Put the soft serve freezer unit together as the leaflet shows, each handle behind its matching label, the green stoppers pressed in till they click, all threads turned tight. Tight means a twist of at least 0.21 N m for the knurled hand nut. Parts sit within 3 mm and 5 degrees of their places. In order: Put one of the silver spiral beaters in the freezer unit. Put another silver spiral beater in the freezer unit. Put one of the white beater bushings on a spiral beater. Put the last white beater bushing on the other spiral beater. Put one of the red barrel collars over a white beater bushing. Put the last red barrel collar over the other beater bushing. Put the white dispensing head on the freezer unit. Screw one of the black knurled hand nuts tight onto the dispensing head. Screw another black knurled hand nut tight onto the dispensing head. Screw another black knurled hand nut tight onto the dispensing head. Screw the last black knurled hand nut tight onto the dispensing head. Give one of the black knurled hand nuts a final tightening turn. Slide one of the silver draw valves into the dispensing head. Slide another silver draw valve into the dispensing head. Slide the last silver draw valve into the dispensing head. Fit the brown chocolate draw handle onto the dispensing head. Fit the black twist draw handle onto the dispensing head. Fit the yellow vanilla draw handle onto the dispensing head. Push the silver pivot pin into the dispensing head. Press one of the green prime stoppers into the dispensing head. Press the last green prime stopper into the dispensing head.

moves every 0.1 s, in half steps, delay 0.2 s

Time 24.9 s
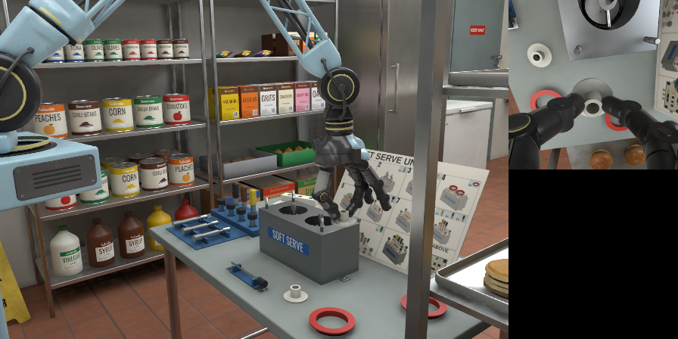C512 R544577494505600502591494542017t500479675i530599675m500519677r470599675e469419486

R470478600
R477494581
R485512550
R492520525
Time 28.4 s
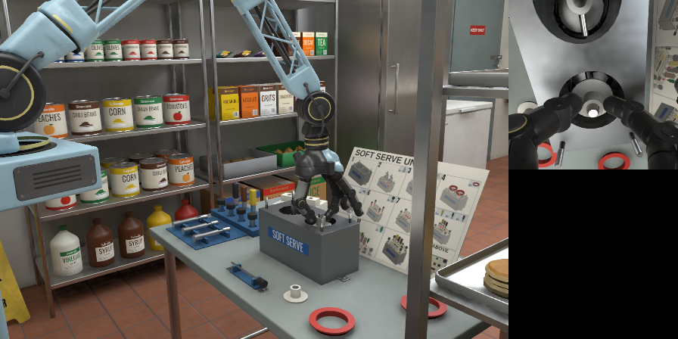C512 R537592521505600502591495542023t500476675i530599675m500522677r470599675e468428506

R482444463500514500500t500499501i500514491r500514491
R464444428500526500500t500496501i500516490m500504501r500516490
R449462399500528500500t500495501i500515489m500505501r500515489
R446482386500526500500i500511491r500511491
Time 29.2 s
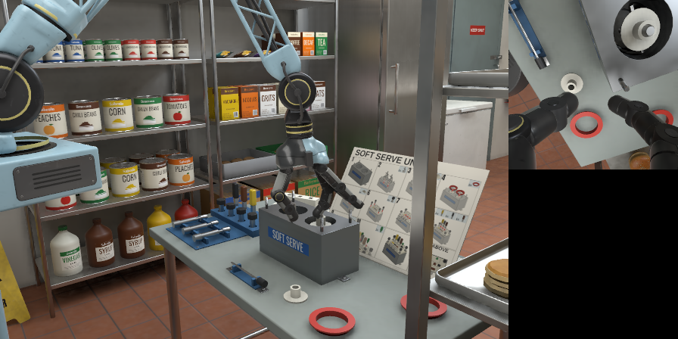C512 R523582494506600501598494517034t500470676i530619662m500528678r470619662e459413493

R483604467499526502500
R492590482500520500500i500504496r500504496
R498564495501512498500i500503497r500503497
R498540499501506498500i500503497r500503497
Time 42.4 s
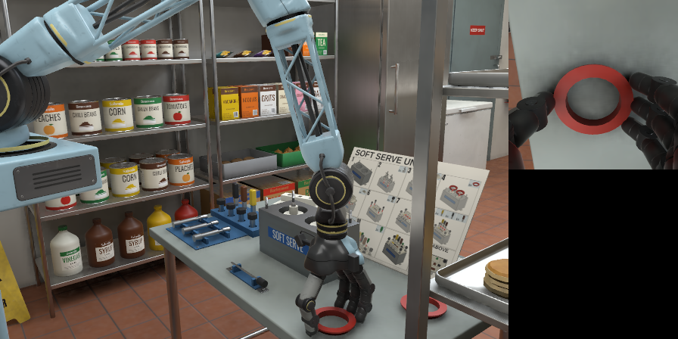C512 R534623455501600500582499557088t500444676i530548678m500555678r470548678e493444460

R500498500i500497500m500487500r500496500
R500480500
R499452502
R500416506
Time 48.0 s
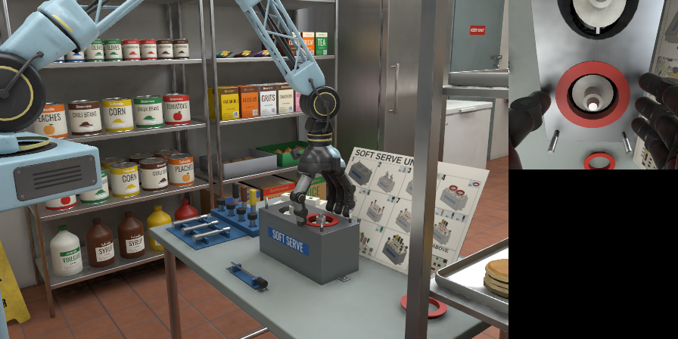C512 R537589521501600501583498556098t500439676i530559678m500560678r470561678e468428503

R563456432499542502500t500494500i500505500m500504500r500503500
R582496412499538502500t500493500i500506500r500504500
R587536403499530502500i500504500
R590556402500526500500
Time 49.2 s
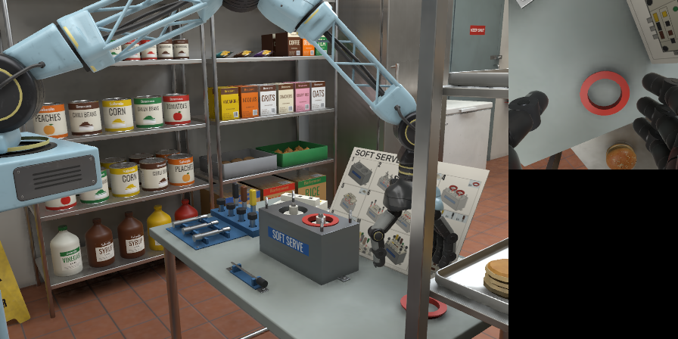C512 R580602473500600499600500503105t500435676i530563678m500563678r470563678e493453485

R513526488499516497500
hold
hold
hold
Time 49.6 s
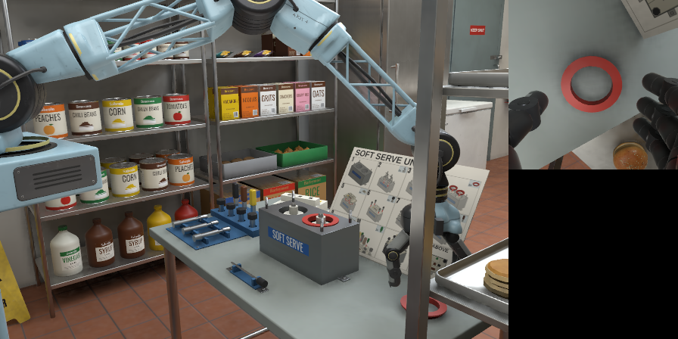C512 R585610467500600499600500490105t500435676i530563678m500563678r470563678e499465481

hold
R500500500
R500502500
R500518500
R498536499501500498500
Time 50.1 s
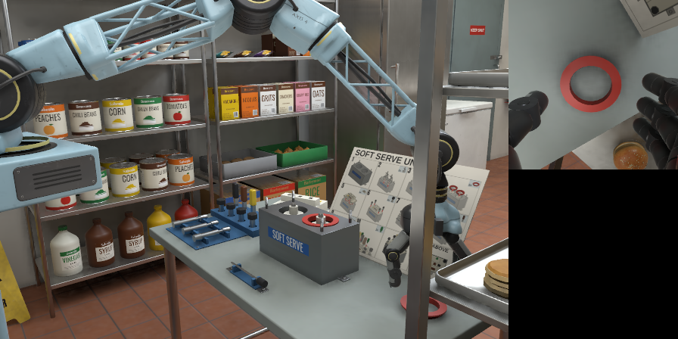C512 R585610467500600499600500490105t500435676i530563678m500563678r470563678e499464481

R498550499
R497552501t500504500i500498500m500499500r500499500
R499544504503498499500t500508500i500495500m500496500r500495500
R497532501t500511500i500491500m500492500r500492500
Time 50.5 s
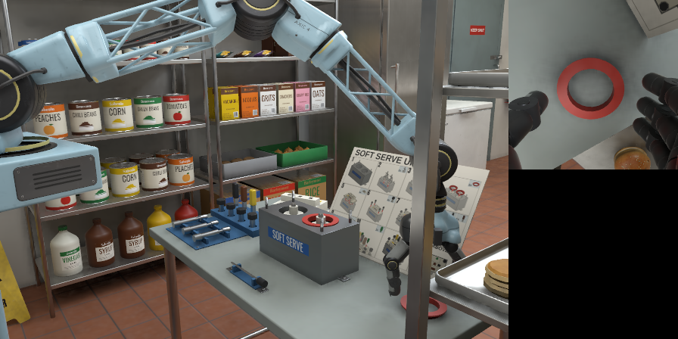C512 R585616466501600499600499490105t500435676i530563678m500563678r470563678e500468480

R498514499t500510500i500490500m500490500r500490500
Rt500495500i500489500m500489500r500489500
Rt500495500i500501500m500500499r500501500
Rt500501500i500501500m500499500r500503500
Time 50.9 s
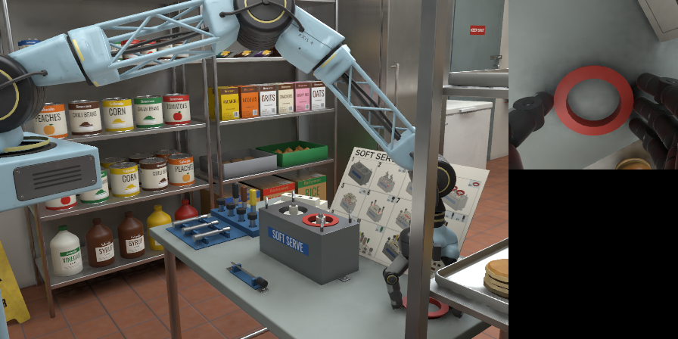C512 R585623467501600501600499491091t500443676i530556678m500557678r470556678e502473479

Rt500510500i500499500m500499500r500502500
Rt500515500i500492500m500492500r500493500
hold
Rt500512500i500494500m500489500r500491500
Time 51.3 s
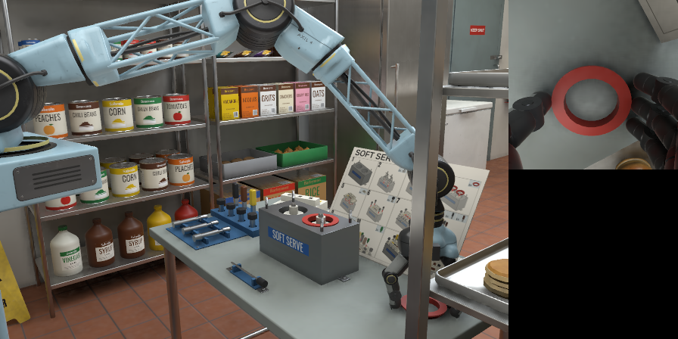C512 R585623467501600500600499491091t500441676i530553678m500555678r470554678e502473480

Rt500512499i500495499m500486499
Rt500512499m500485499
R500500500t500513499
R498480499
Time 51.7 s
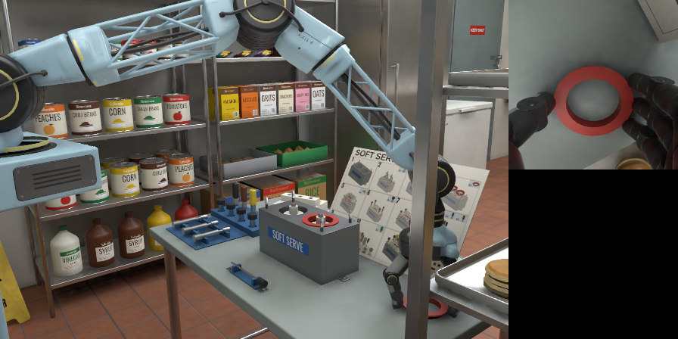C512 R585623467501600500600499491088t500444676i530546678m500556678r470548678e502473480

R497452501500496500500
R492412510500488500500
R481390521500482500500
R467382541500478500500e453400527
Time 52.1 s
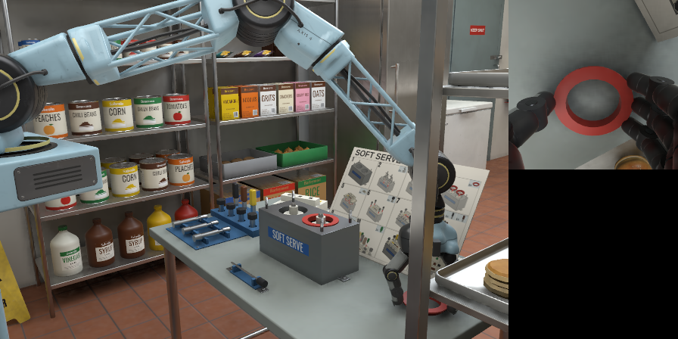C512 R585619467501600500600499492088t500444676i530545678m500555678r470548678e501469480

R451390558499476502500
R439404575499476502500
R429420584499478502500
R421434592499480502500
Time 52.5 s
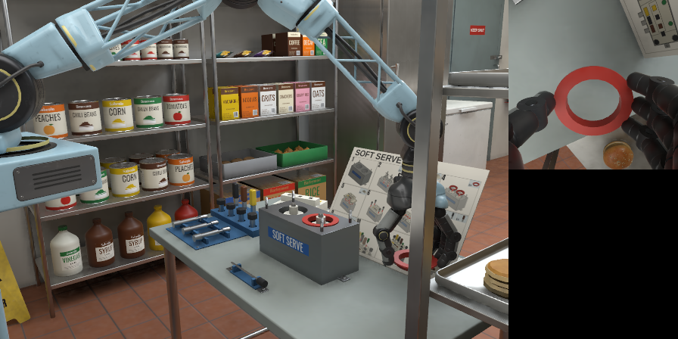C512 R579596475502600501600498507088t500444676i530546678m500555678r470548678e492449484

R417446598499482502500
R416456600499482502500
R415462602499482502500
R413466601499484504500
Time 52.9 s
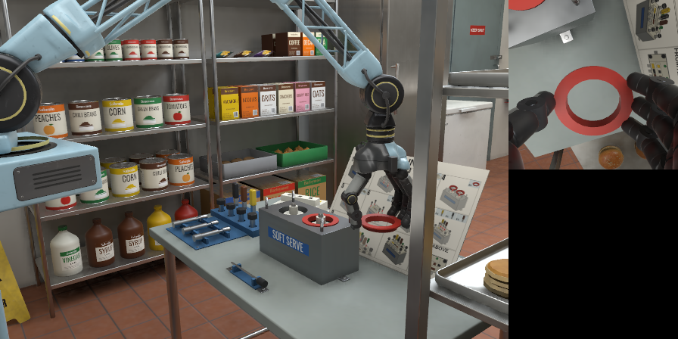C512 R564582493502600501598498521088t500444676i530546678m500555678r470548678e478432492

R413470603499484502500
R413474601499484502500
R413478601499484502500
R413488601499482502500e444480545
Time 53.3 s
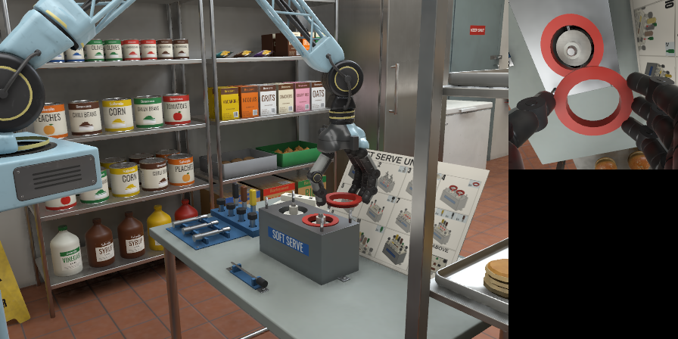C512 R546575514502600501595498533088t500444676i530546678m500555678r470548678e465422501

R416500600501480503500e450488545
R431520585501478503500e470502540
R447536563500478500500e490512531
R471540536500482500500e505518519
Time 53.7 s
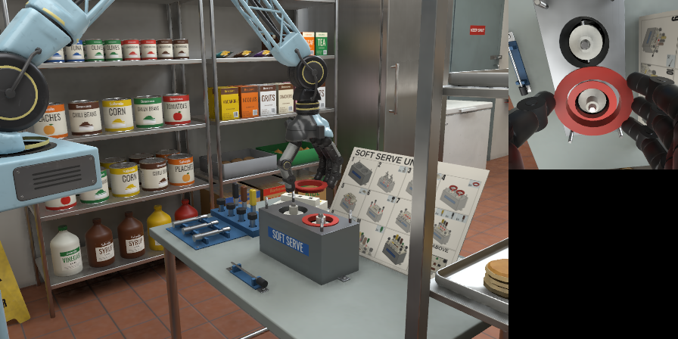C512 R529572534501600501590499544088t500444676i530546678m500555678r470548678e453418510

R487534516500488500500
R496520505502494501500
hold
hold
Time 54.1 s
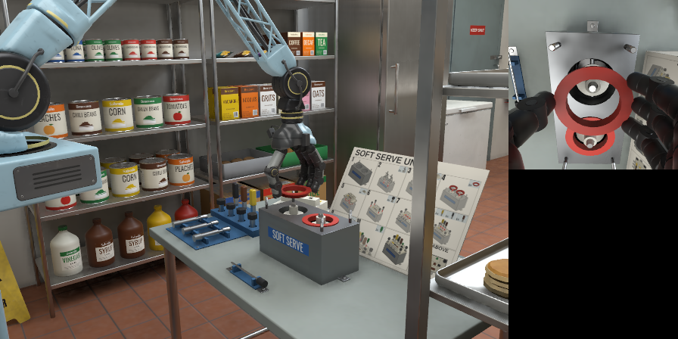C512 R522580544501600500583499555088t500444676i530546678m500555678r470548678e453421515

R501498498500500500500
R501502498
R499518497
R497534497
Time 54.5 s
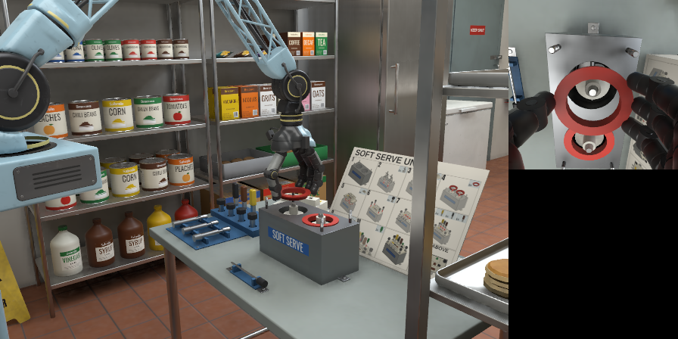C512 R521580544501600501583499556088t500444676i530546678m500555678r470548678e453421515

R499540497499500497500
R498536499
R498528499
R498522499
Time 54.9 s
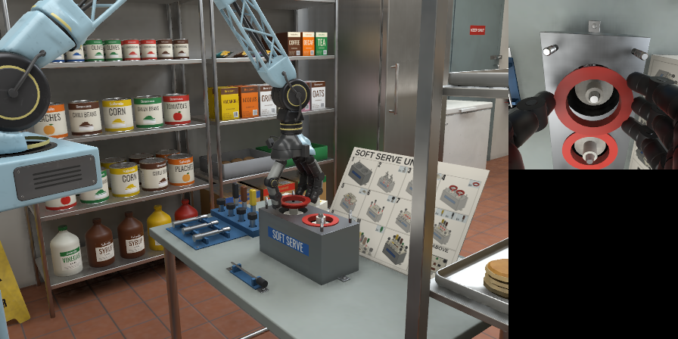C512 R521587543502600501583498556088t500444676i530546678m500555678r470548678e455424516

hold
Ri500497500m500488499r500496499
hold
R500502500
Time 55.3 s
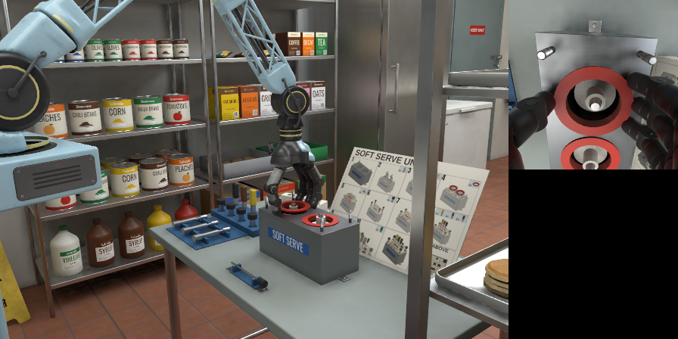C512 R521590543502600500583498556088t500444676i530545678m500555678r470548678e457427517

Rt500510500m500491500r500497500
Rt500503500i500499500m500497500r500499500
Rt500499500i500501500m500501500r500501500
hold
Rt500499500i500501500r500501500
Rt500499500i500501500m500501500r500501500
Rt500496500i500503500m500503500r500503500
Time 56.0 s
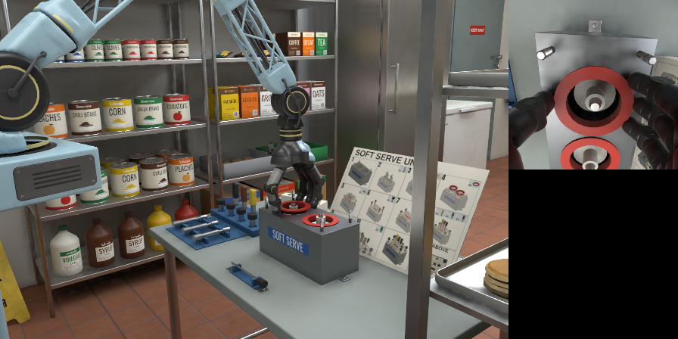C512 R521590543502600500583499556091t500443676i530547678m500558678r470549678e457427517

Rt500492500i500510500m500507500r500509500
Rt500491500i500516500r500511500
Rt500495500i500517500m500503500r500508500
Ri500513499m500499500
Ri500504500m500498500
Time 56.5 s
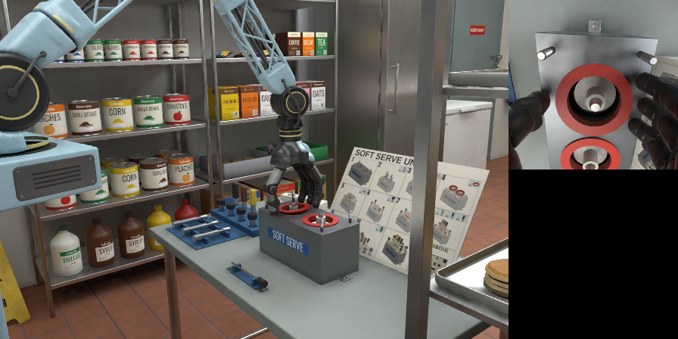C512 R521590543502600501583498556104t500436676i530558678m500564678r470558678e457427517

Ri500497500m500497500
Ri500495500
Ri500495500
hold
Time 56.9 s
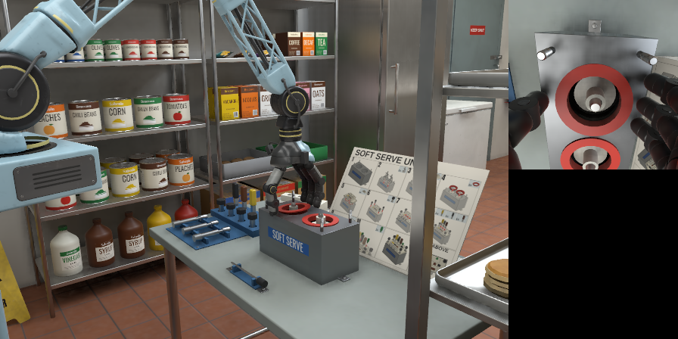C512 R521590543502600501583498556103t500435676i530564678m500562678r470560678e457427517

hold
Rt500504500i500496500m500496500r500496500
Rt500507500i500493500m500493500r500492500
Rt500510500i500490500m500490500r500490500
Rt500511500i500489500m500489500r500489500
Rt500509500i500494500m500500501r500495500
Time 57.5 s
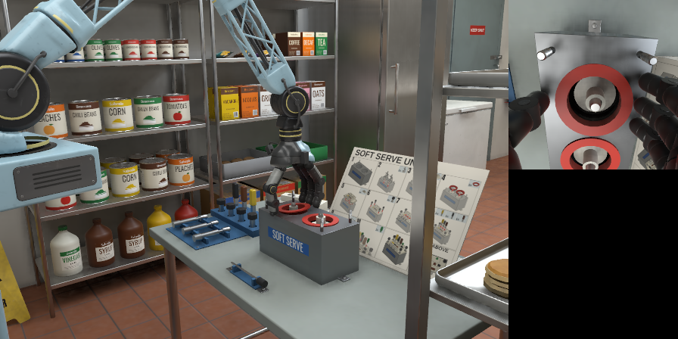C512 R521590543502600501583498556097t500438676i530558678m500558678r470557678e457427517

Rt500496500i500495500m500501500r500495500
Rt500499500i500500501m500498500r500500501
Rt500502500i500499500m500495500r500499500
Rt500505500i500498500m500494500r500498500
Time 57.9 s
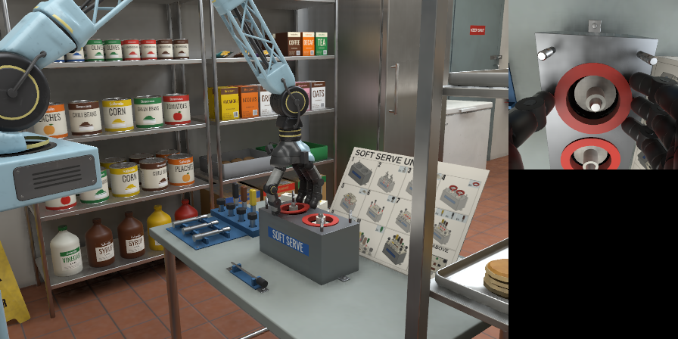C512 R521590543502600501583498556089t500443676i530548678m500556678r470548678e457427517

Rt500505500i500497500m500495500
Rt500505500r500497500
hold
hold
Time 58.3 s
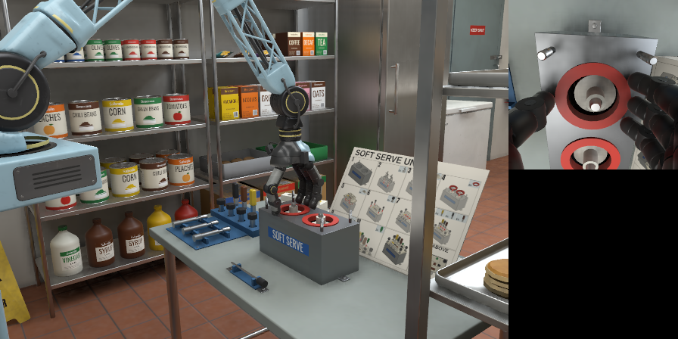C512 R521590543502600501583498556084t500443676i530546678m500550678r470546678e457427517

hold
Rt500504500i500501500m500499500r500501500
Rt500502500i500505500m500502500r500505500
Rt500499500i500509500m500506500r500510500
Rt500498500i500510500m500507500r500511500
Ri500508500r500508500
Rt500498500i500504500
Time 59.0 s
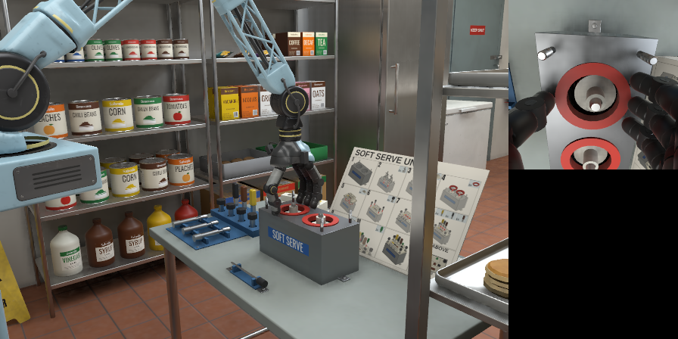C512 R521590543502600501583498556087t500443676i530551678m500553678r470551678e457427517

hold
hold
R500488500
R500466500
R500452504500520500500
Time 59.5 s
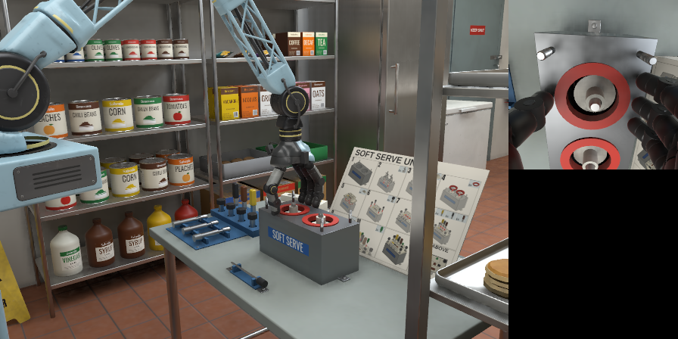C512 R521590543502600501583498556092t500441676i530556678m500556678r470556678e457427517

R500454511500554500500
R502466527500582500500t500504500i500496500m500496500r500497500
R506478545500592500500t500507500i500493500m500493500r500493500
R509488564500592500500t500510500i500490500m500490500r500490500
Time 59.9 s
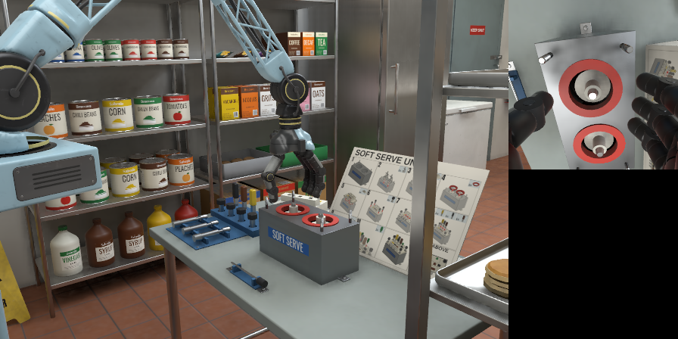C512 R521582545502600501594498535092t500441676i530556678m500557678r470556678e452423518

R512500580498588499500t500512500i500489500m500489500r500489500
R514510591498586499500t500512500i500488500m500489500r500488500
R516520603498582499500t500511500i500489500m500488500r500489500
R517526610501578498500t500502500i500499500m500499500r500499500
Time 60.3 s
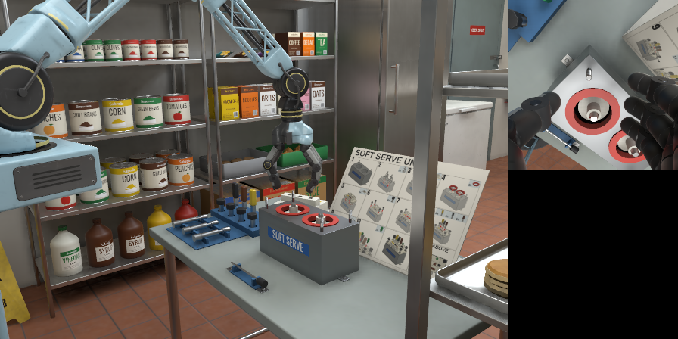C512 R523580558502600499596498471071t500452676i530545678m500545678r470545678e443428531

R516530607501576498500t500501500i500499500m500499500r500499500
R515528598501576498500t500502500i500497500m500498500r500497500
R515526589501576498500t500501500i500499500m500499500r500499500e485588556
R514524585501576498500t500505500i500498500m500498500r500498500
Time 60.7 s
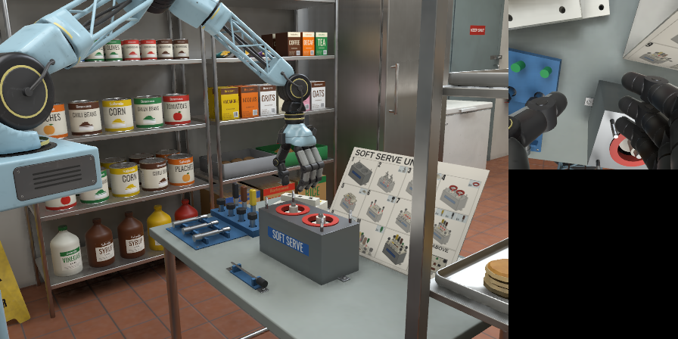C512 R527585580501600497565497424060t500457676i530540678m500540678r470540678e439445547

R513524582501574498500t500502500i500498500m500498500r500498500
R514524580501572498500t500501500i500499500m500499500r500499500
R513524576501570498500t500503500i500498500m500497500r500497500
R513522576500570500500t500501500i500499500m500499500r500499500
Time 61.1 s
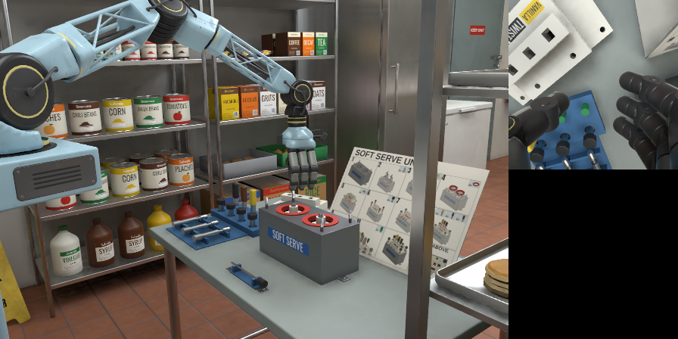C512 R530590598500600496517496402054t500460676i530537678m500537678r470537678e437463558

R513522576502568501500t500504500i500498500m500498500r500498500
R515522572503566499500t500501500i500499500m500499500r500500499
R512520563501558498500r500500499
R507514548501544498500r500501500
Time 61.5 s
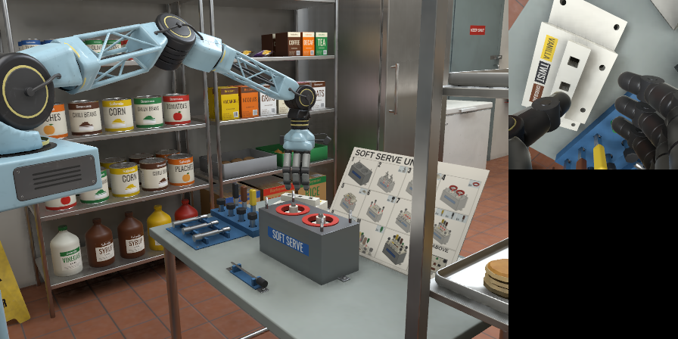C512 R532595613498600496468495405050t500462676i530536678m500536678r470535678e440480561

R506508528502526501500r500500501
hold
R501500503502502501500
hold
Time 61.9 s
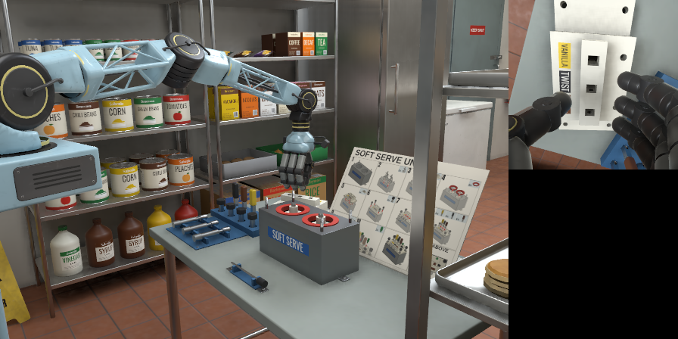C512 R534597622497600496444495418050t500462676i530535678m500535678r470536678e445493560

hold
R501516498501500498500
R501534498
R498550499
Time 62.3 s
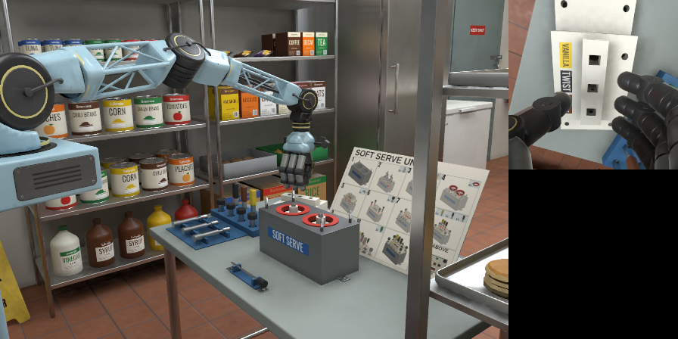C512 R534597622497600497443496418050t500462676i530535678m500535678r470535678e446493560

R500552500t500502500i500498500m500498500r500497500
R501542498t500506500i500495500m500495500r500494500
R501530498t500509500i500492500m500491500r500491500
Rt500511500i500490500m500489500r500490500
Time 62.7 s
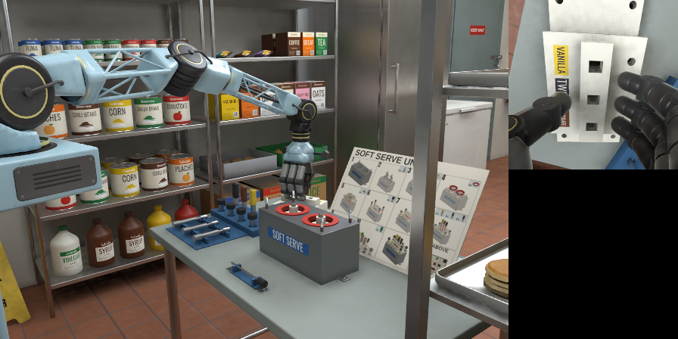C512 R533607622498600497443496418048t500463676i530534678m500534678r470534678e447498560

R500504500t500512500i500489500m500489500r500489500
Rt500511500i500489500m500493500r500499500
Rt500509496i500496498m500495498r500494497
Rt500520491i500491496m500490495r500488495
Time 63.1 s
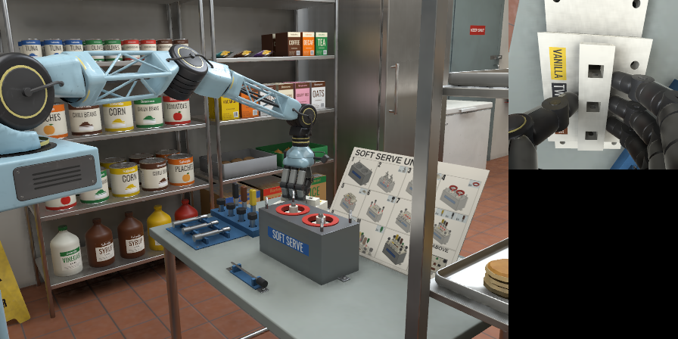C512 R533610622498600497443496418030t500472677i530526679m500526679r470525679e447500560

Rt500528486i500485494m500484494r500483494
hold
Rt500528488i500484495m500483495r500482495
hold
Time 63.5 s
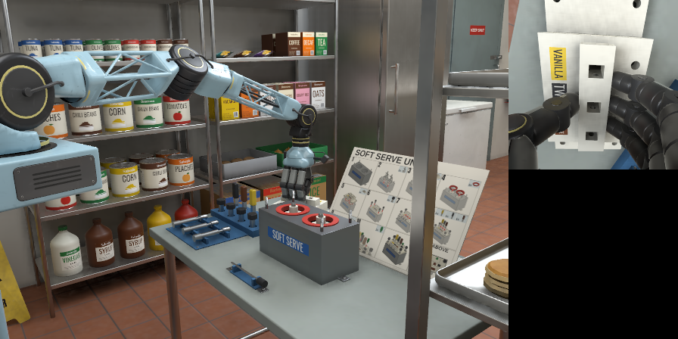C512 R534610622498600497443496418028t500474676i530526678m500525678r470525678e447501560

hold
R500480500e490490505
R500458500500494500500
R500428500501482498500
R501406498501470498500
R500394496500464500500
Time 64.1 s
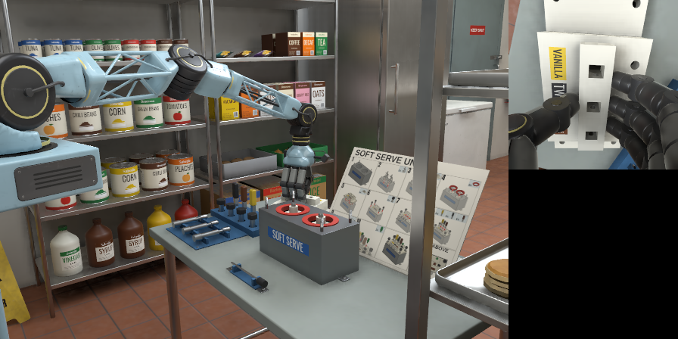C512 R534608622498600496445496417028t500474676i530525678m500525678r470525679e446499560

R498398493500462500500
R497406490500462500500
R499414487500460500500
R499420485499460502500
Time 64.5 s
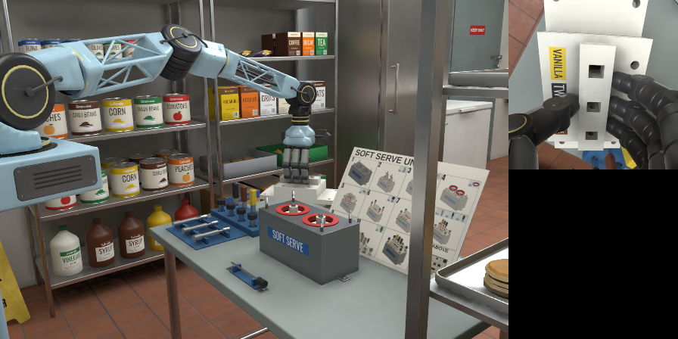C512 R534590621499600497466497406028t500474676i530525678m500525678r470525679e443485560

R500422483500462500500e487450495
R498426482498462499500e485452494
R497432480498460499500
R499436476500460500500
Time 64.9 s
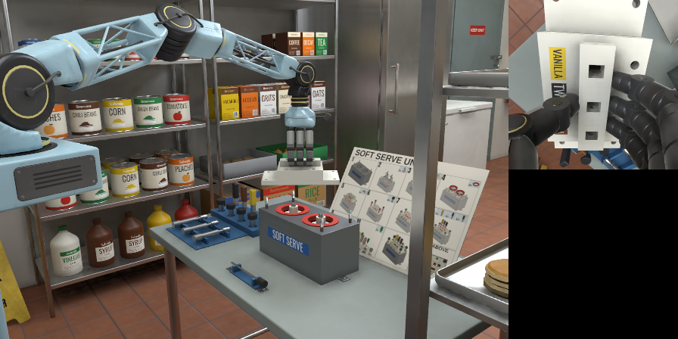C512 R534574618500600497493497400028t500474676i530525678m500525678r470525679e440473559

R500440472500462500500
R496444471500462500500
R496450471498462499500
R498454467498462499500
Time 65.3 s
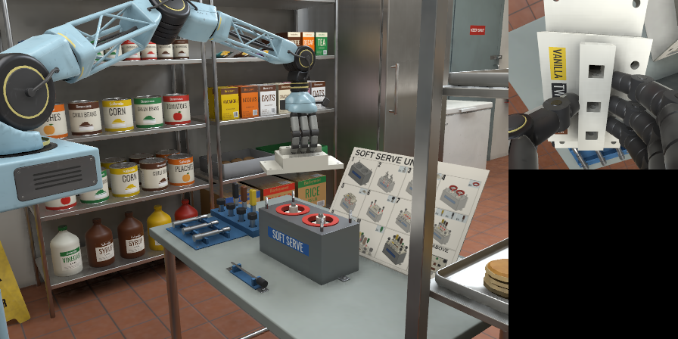C512 R534563614501600497521497402028t500474676i530525678m500525678r470525679e438462557

R499456463499462502500
R496462460499462502500
R497466458500462500500
R497470458500462500500
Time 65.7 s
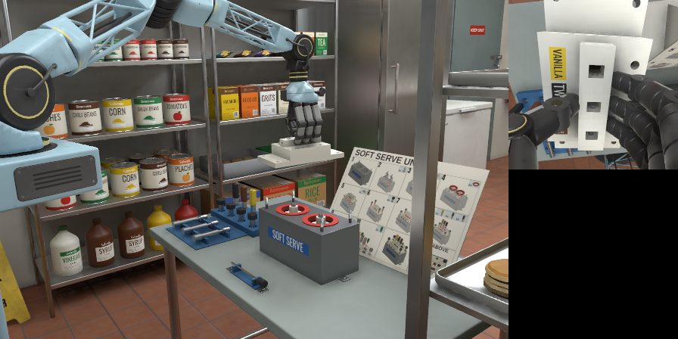C512 R533555608502600497547496412028t500474676i530525678m500525678r470525679e436452553

R498472456500460500500e489460483
R497478452498460499500e490460481
R495484451498462499500
R496488449500462500500
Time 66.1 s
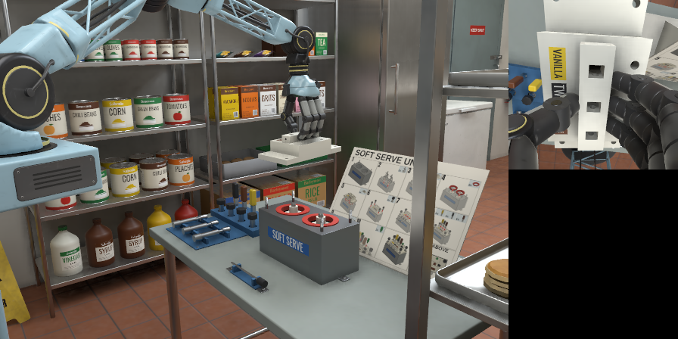C512 R533550599503600498570497429028t500474676i530525678m500525678r470525679e434443549

R498492445500462500500
R497496443500462500500
R496500438500462500500
R497504430500462500500
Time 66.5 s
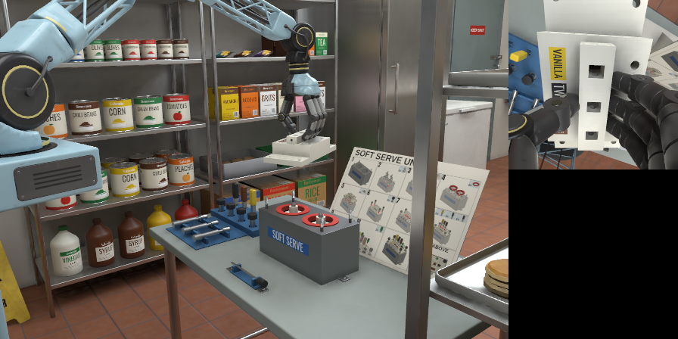C512 R532549589504600498587496451028t500474676i530525678m500525678r470525679e433434543

R496506421500462500500
R494510410500462500500
R494512399500464500500
R495516393499464502500
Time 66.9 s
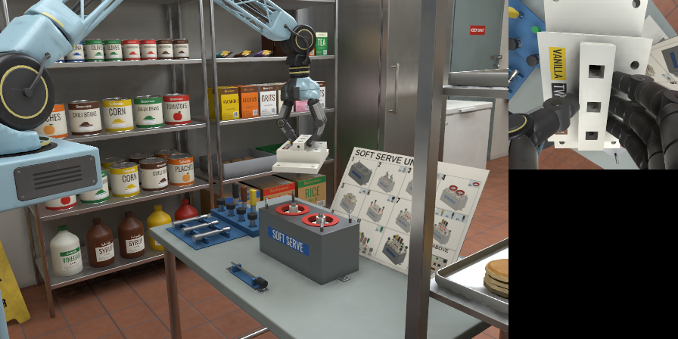C512 R531552575504600499597496476028t500474676i530525678m500525678r470525679e435426535

R494518395499464502500
R495518402498462499500
R496516412498462499500
R497514426500462500500e522482459
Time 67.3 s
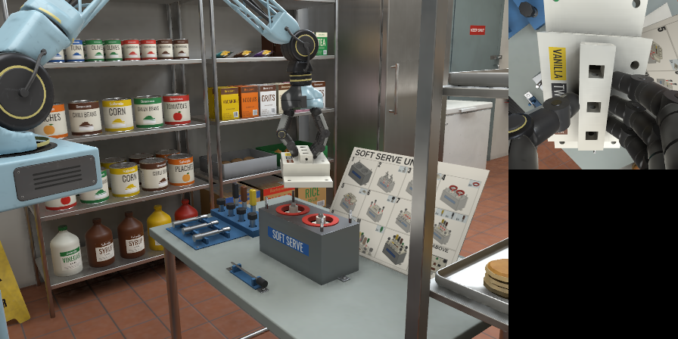C512 R530556554504600500600496503028t500474676i530525678m500525678r470525679e439418524

R497514437500462500500
R497514452500462500500
R497510463500464500500
R499508476500468500500
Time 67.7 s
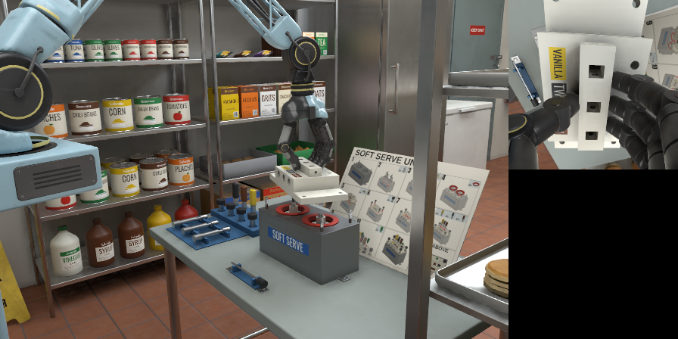C512 R530561538504600501595496530028t500474676i530525678m500525678r470525679e443414515

R499504485500472500500
R498502493500480500500
R497498497500488500500
hold
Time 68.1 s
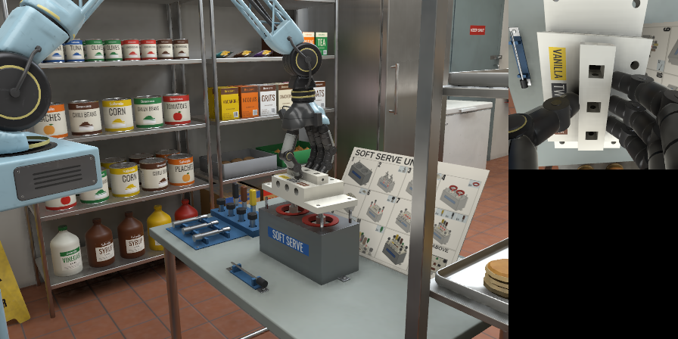C512 R529565532504600502585496552028t500474676i530525678m500525678r470525679e447413510

hold
hold
R500492500
hold
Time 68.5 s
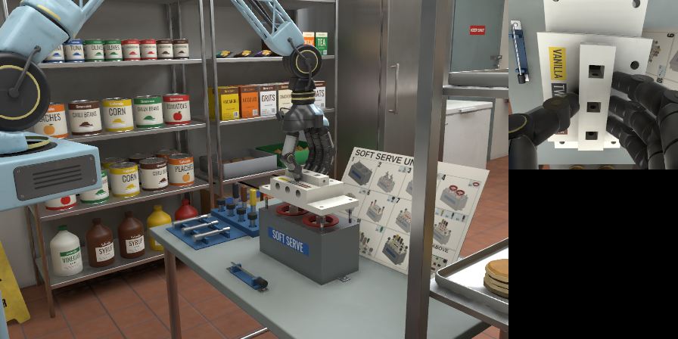C512 R529565532504600502583496556028t500474676i530525678m500525678r470525679e448413509

R498496499
R496502499501498498500
R496506499501498496500
R496504499
R498502499
R498504499
